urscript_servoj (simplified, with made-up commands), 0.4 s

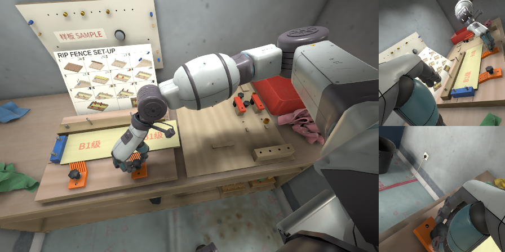R joints 91 43 -99 123 85 -45 -23, 453 23 91, -1 1 -100, -13 99 1, 23, tips 22 35 153, 34 79 155, 8 79 154. L joints 84 77 -74 79 144 -74 -87, 636 511 241, 9 -33 -94, -22 91 -35, 119, tips 21 14 152, 30 -130 154, 6 -130 154. Torso joints 527. Base. Head -27 54. Camera 144 -34 654, 53 -27 -81, -46 -89 0
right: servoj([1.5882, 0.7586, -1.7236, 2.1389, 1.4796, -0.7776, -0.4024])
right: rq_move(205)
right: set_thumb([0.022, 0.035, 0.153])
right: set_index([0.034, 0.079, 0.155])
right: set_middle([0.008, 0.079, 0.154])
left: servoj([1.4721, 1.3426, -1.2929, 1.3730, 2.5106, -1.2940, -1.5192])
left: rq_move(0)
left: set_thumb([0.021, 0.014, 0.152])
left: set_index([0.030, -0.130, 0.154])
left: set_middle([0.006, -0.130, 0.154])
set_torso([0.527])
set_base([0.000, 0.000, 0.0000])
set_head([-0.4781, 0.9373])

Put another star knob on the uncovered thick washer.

right: servoj([1.4909, 0.7894, -1.6338, 2.1944, 1.2594, -0.8146, -0.1173])
right: rq_move(237)
right: set_thumb([0.024, 0.052, 0.148])
right: set_index([0.032, 0.068, 0.152])
right: set_middle([0.008, 0.072, 0.152])
left: servoj([1.4721, 1.3442, -1.2930, 1.3774, 2.5097, -1.2916, -1.5173])
set_base([0.000, 0.000, -0.0002])
set_head([-0.4770, 0.9374])
